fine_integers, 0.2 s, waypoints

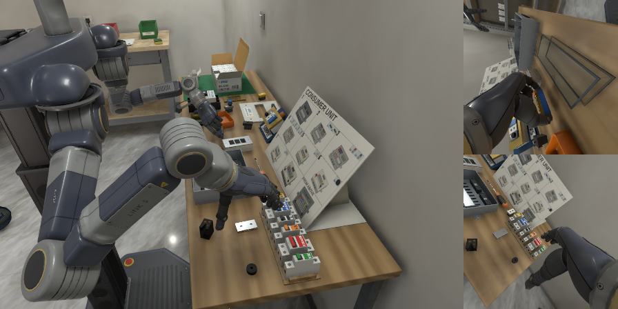R 401 -398 226, 0 0 -100, 91 43 0, 96, tips 15 -12 123, 21 106 124, 4 106 125, -13 107 122, -28 104 102. L 440 284 30, 62 -4 -78, 8 100 1, 39, tips 16 -10 124, 15 -83 125, 6 -45 63, -10 -43 56, -22 -42 51. Base. Camera 315 -818 656, 13 82 -56, 98 -18 -4
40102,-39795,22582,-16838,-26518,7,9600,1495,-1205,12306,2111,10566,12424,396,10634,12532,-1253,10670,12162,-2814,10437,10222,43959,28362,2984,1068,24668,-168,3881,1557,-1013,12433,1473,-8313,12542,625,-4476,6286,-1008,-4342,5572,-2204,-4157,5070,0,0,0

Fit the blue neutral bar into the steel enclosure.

40127,-39798,22548,-16839,-26519,10,9600,1492,-1201,12307,2112,10562,12425,393,10631,12533,-1256,10666,12164,-2815,10434,10224,43773,28336,2899,944,23539,-268,2354,1671,-3283,12158,1712,-6016,12234,626,-4478,6278,-1037,-4280,5596,-2171,-4156,5063,25,13,-1
